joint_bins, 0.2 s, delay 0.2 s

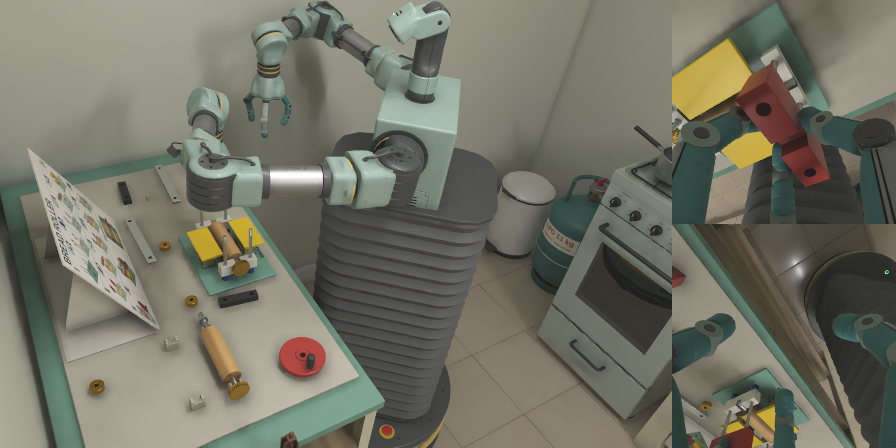R joints 102 37 -88 118 -117 116 62, 424 -148 1042, 2 -1 -100, -94 34 -2, 84, tips 0 -50 147, 43 25 147, -43 25 147. L joints 94 32 -91 105 -121 110 -11, 477 126 981, -1 0 -100, 66 -75 -1, 25, tips 0 21 147, 17 -11 147, -17 -11 147. Torso joints 367. Base. Camera 30 1206 1847, 10 -77 -63, -98 -20 9

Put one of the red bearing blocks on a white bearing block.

128 128 128 128 128 128 128 151 128 128 128 128 128 128 128 128 128 128 128 128 128 128 128 128 19 128 128 128 128 128 128 128 128 128 128 128 128 128
